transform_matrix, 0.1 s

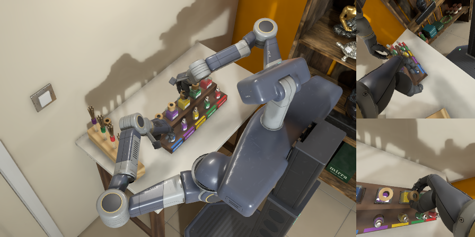R 480 -149 142, -11 6 -99, 90 -42 -13, 25, tips 16 28 124, 24 67 125, 5 67 125, -10 43 56, -22 42 51. L 384 100 143, 0 0 -100, 18 98 0, 41, tips 15 -19 124, 24 -75 125, 6 -75 125, -10 -41 66, -21 -39 60. Base. Camera -169 692 1382, 38 -47 -80, -77 -64 1
right matrix: 0.425 0.899 -0.108 0.480 0.905 -0.420 0.065 -0.149 0.013 -0.125 -0.992 0.142; gripper: 0.025; thumb: 0.016 0.028 0.124; index: 0.024 0.067 0.125; middle: 0.005 0.067 0.125; ring: -0.010 0.043 0.056; little: -0.022 0.042 0.051
left matrix: -0.985 0.175 0.000 0.384 0.175 0.985 -0.004 0.100 -0.001 -0.004 -1.000 0.143; gripper: 0.041; thumb: 0.015 -0.019 0.124; index: 0.024 -0.075 0.125; middle: 0.006 -0.075 0.125; ring: -0.010 -0.041 0.066; little: -0.021 -0.039 0.060
base: 0.000 0.000 0.000

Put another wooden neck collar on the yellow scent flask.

right matrix: 0.795 0.602 -0.072 0.478 0.606 -0.789 0.100 -0.150 0.003 -0.124 -0.992 0.140; gripper: 0.010; thumb: 0.017 0.048 0.118; index: 0.023 0.058 0.123; middle: 0.005 0.057 0.122; ring: -0.011 0.043 0.056
left matrix: -0.985 0.175 0.000 0.384 0.175 0.985 -0.004 0.100 0.000 -0.004 -1.000 0.143; index: 0.023 -0.074 0.125
